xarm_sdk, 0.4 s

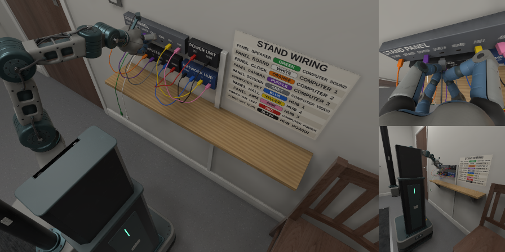R 173 -593 1046, 16 -78 -61, -53 45 -72, 8, tips 0 -13 158, 21 0 125, 0 13 160, -13 0 160. Base. Camera -528 68 1693, 35 -50 -80, -82 -57 0
arm.set_servo_cartesian([173.4, -593.2, 1045.9, -130.3, -20.2, -152.2])
arm.set_gripper_position(41)
arm.move_thumb(0.0, -13.4, 158.0)
arm.move_index(20.8, 0.0, 124.7)
arm.move_middle(0.0, 13.3, 159.9)
arm.move_ring(-13.3, 0.0, 159.8)
base.move(0.0, 0.0, 0.0)

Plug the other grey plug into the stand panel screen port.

arm.set_servo_cartesian([173.6, -605.8, 1045.3, -131.4, -20.8, -149.1])
arm.set_gripper_position(0)
arm.move_thumb(0.0, -13.0, 157.2)
arm.move_index(20.8, 0.0, 124.6)
arm.move_middle(0.0, 5.0, 156.1)
arm.move_ring(-5.1, 0.0, 156.6)
